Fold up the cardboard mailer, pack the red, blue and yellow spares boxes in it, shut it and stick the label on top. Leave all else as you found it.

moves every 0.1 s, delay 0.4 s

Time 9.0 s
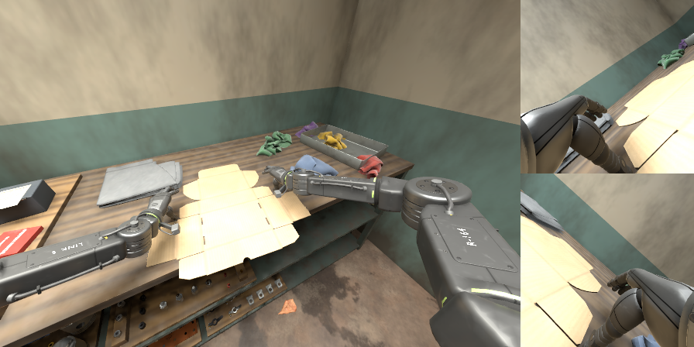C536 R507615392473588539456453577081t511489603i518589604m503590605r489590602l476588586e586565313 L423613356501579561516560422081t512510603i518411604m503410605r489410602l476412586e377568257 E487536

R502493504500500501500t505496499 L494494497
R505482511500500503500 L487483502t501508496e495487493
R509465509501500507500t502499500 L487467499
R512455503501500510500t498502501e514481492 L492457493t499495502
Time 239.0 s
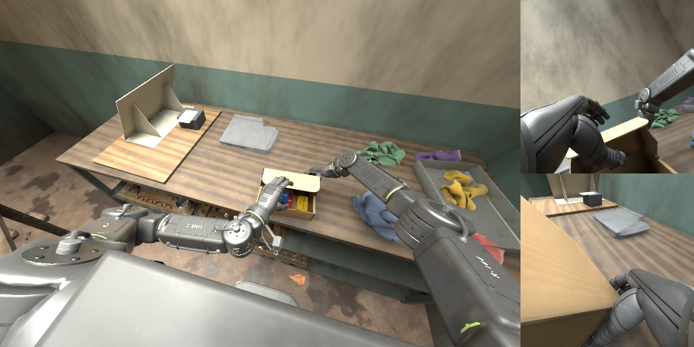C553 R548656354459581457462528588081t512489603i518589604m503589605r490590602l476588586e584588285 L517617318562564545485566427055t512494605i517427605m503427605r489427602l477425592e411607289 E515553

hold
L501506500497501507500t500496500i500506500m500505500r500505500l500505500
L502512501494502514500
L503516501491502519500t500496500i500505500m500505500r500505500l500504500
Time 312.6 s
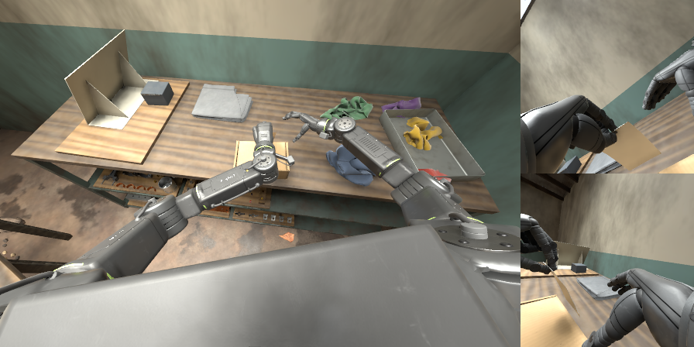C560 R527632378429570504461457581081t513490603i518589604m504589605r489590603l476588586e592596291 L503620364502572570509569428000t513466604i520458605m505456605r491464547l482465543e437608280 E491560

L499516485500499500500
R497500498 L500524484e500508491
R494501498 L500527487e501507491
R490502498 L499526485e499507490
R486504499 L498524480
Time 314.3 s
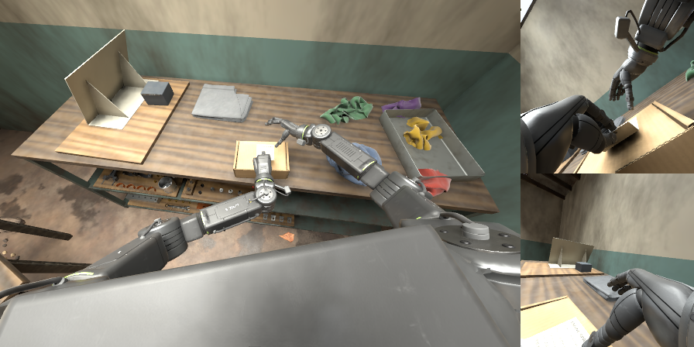C560 R508639377429570504461457581081t513490603i518589604m504589605r489590603l476588586e583602294 L503645350501572570510569429000t512467604i520458605m505456605r491464547l482465543e437616268 E491560

R498508497
hold
hold
Rt497498499
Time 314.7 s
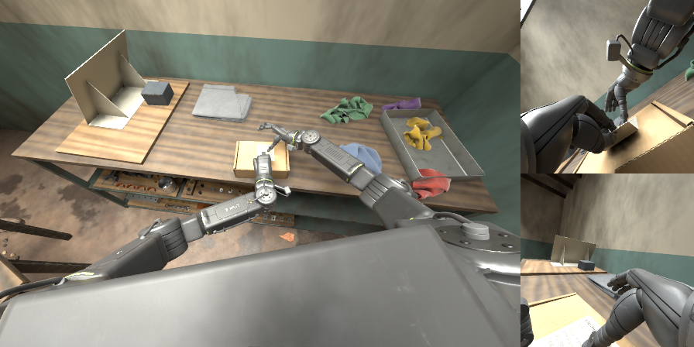C560 R501645376429570504461457581081t513490603i518589604m504589605r489590603l476588586e577605294 L503645350501572570510569429000t512467604i520458605m505456605r491464547l482465543e437616268 E491560

Rt496497499
hold
Rt495497498
Rt495496498 Lt501495499i499503499m500502499
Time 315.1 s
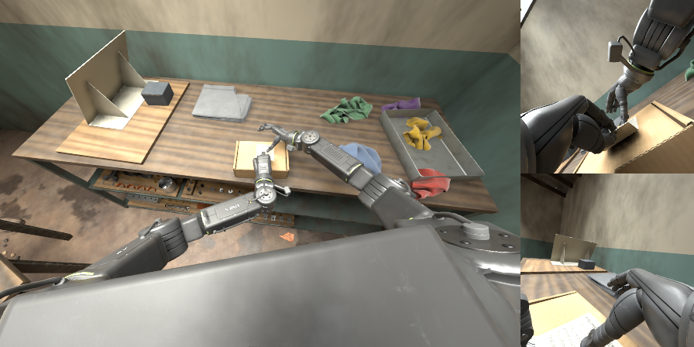C560 R501645376429571503461458582081t515491604i518589604m504589605r489590603l476588586e576605295 L502645350501572570510569429000t512467604i520458605m505456605r491464547l482465543e437616269 E491560

R497504497t494496498 Lt500499500i500501500m500501500
Rt494495498 Lt500501500i500499500m500499500
L499500500t500502500i500498500m500498500
Rt494495497 Lt500502500i500497500m500497500
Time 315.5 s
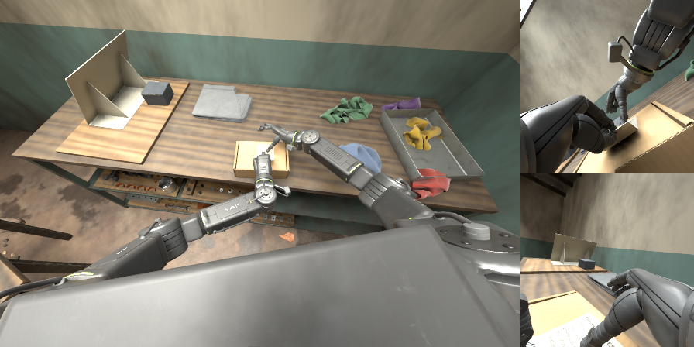C560 R501645376429571503461458582081t515491604i518589604m504589605r489590603l476588586e576604295 L502645350501572570510569429000t512467604i520458605m505456605r491464547l482465543e437616269 E491560

Rt492495497 Lt500503500i500497500m500497500
Lt500509500i500488500m500492500r500500501l500501502
Rt491494496 Lt500515500i500485500m500488500r500503503
Rt492493496 Lt501516500i500488500r500501505l501502505
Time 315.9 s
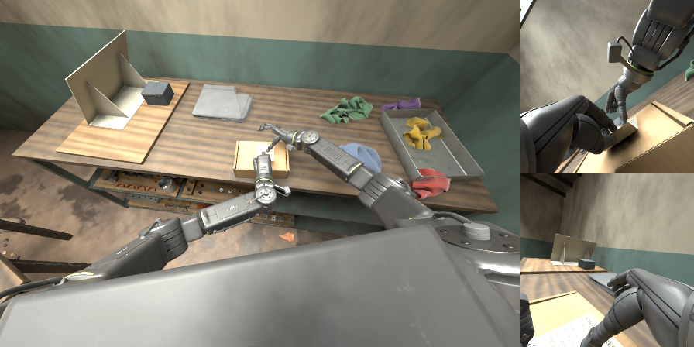C560 R501645376429571503461458582081t515491604i518589604m504589605r489590603l476588586e576604295 L502645350501572570510569429000t512468604i520457605m505454605r491464547l482465543e437616269 E491560

Lt501512499r500501503l500500503
R499504497t491493496 Lt501508499r500500502l500500503
Lt501505500r500500502
Lt500499501
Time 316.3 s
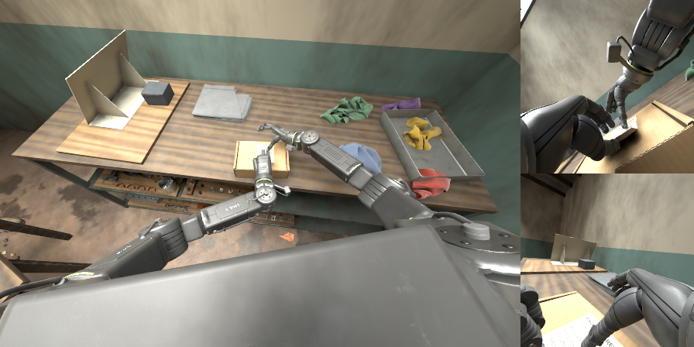C560 R501645376429571503461458582081t514491603i518589604m504589605r489590603l476588586e576605295 L502645350501572570510569429022t512479604i520444605m505445605r491466549l482466545e437616269 E491560

Lt500493501r500500502l500500501
Rt492492496 Lr500500502
Lt500494500
Rt493492496 L500500497l501501501
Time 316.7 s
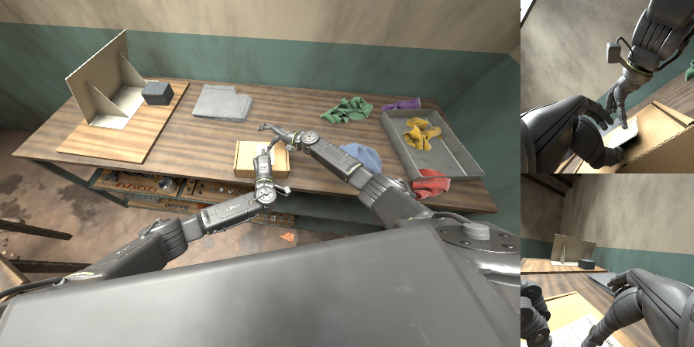C560 R501645376429570503461458582081t514491603i518589604m504589605r489590603l476588586e576605295 L503645350501572570510569429035t513489604i520441605m505441605r491466553l482466548e437616269 E491560

Rt494493496 L499502490e496501498
L498500485499500500500
Rt494493496 L495492487496500500500
L492485496494500500500
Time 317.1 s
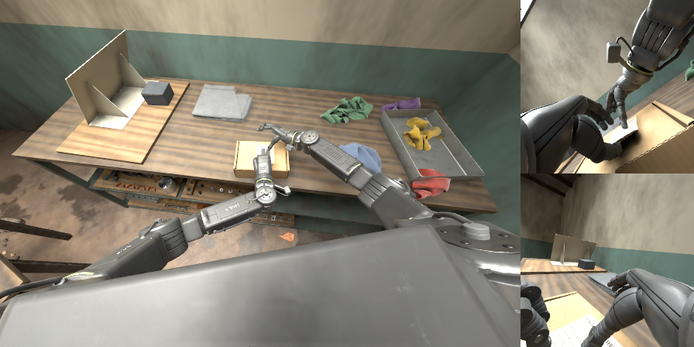C560 R501645376429570503461458582081t514490603i518589604m504589605r489590603l476588586e576605295 L503645350501572570510569429027t513481604i520441605m505441605r491466555l481466549e437616269 E491560

Rt495494496 L489482512493500500500
L490487526494500500500
Rt495494497 L495496535
Rt495495497 L499505535497499500500e512490519
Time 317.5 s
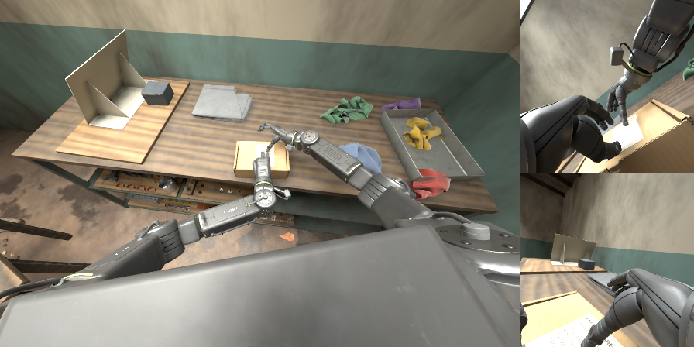C560 R501645376429571503461458582081t514491603i518589604m504589605r489590603l476588586e576605295 L502644346501573568510567427026t513480604i520441605m505441605r492466555l482467550e435617268 E491560

L500513526496497500500e516492515
Rt495496497 L500516517494494500500
L499519509492492500500
R500502500 L500517502492492500500
